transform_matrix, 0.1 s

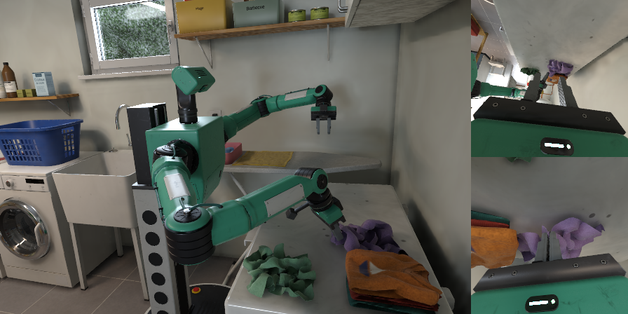R 597 -270 61, 38 23 -90, -47 88 3, 2. L 569 283 266, 0 -71 -71, 100 0 0, 33. Base. Camera 528 -1168 551, -24 94 -26, 97 23 -6
right matrix: -0.797 -0.471 0.377 0.597 -0.411 0.881 0.233 -0.270 -0.442 0.031 -0.896 0.061; gripper: 0.002
left matrix: 0.000 1.000 -0.003 0.569 0.707 -0.002 -0.707 0.283 -0.707 -0.002 -0.707 0.266; gripper: 0.033
base: 0.000 0.000 0.000

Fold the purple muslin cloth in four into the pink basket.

right matrix: -0.874 -0.351 0.337 0.600 -0.286 0.931 0.229 -0.261 -0.394 0.104 -0.913 0.091; gripper: 0.001
left matrix: 0.000 1.000 -0.003 0.570 0.707 -0.002 -0.707 0.284 -0.707 -0.002 -0.707 0.265
